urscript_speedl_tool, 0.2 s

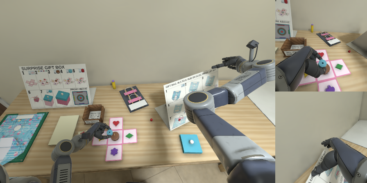R 459 377 575, -50 57 65, 79 0 61, 96, tips 15 -12 123, 21 106 124, 4 106 125, -13 107 122, -28 104 102. L -159 641 292, 70 71 11, 15 0 -99, 14, tips 15 -27 124, 15 -66 125, 7 -45 63, -10 -43 55, -22 -41 50. Base. Camera 1471, 0 73 69, 100 0 0

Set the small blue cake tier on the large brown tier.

speedl(in_tool([0.000, 0.000, 0.000, 0.00, 0.00, 0.00]), a=5) # right
rq_move(0) # right
set_thumb([0.000, 0.000, 0.000]) # right
set_index([0.000, 0.000, 0.000]) # right
set_middle([0.000, 0.000, 0.000]) # right
set_ring([0.000, 0.000, 0.000]) # right
set_little([0.000, 0.000, 0.000]) # right
speedl(in_tool([0.045, 0.004, 0.069, 0.00, 0.00, 0.00]), a=5) # left
rq_move(255) # left
set_thumb([0.000, 0.000, 0.000]) # left
set_index([0.000, 0.000, 0.000]) # left
set_middle([0.000, 0.000, 0.000]) # left
set_ring([0.000, 0.000, 0.000]) # left
set_little([0.000, 0.000, 0.000]) # left
set_base([0.000, 0.000, 0.00])
